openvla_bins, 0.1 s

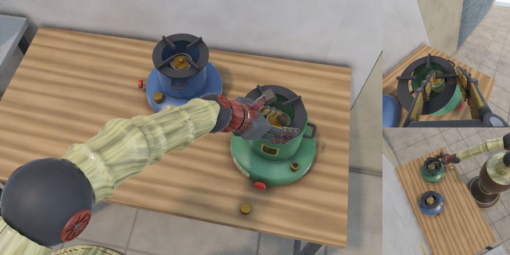R 233 -9 1044, 69 7 72, 41 78 -47, 58. Camera 1151, -5 -50 -86

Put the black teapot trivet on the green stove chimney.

133 129 129 128 128 128 95
